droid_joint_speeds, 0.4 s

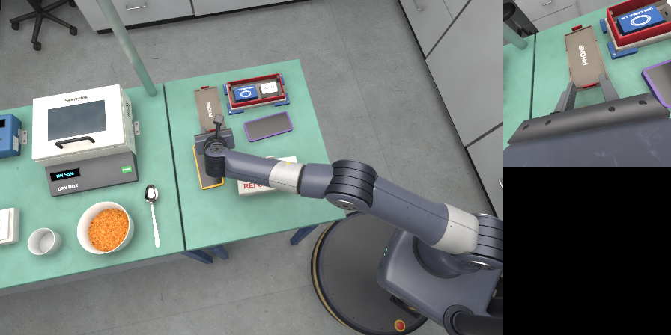R joints -16 76 29 -51 57 -98, 821 73 27, 55 -52 -65, -69 -73 0, 45. Torso joints 519. Base. Camera 454 383 977, 19 -27 -94, -83 -56 -1

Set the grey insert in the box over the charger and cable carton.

[0.00, 0.00, 0.02, -0.01, -0.02, 0.02, 0.59, 0.000, 0.000, 0.000, 0.000]
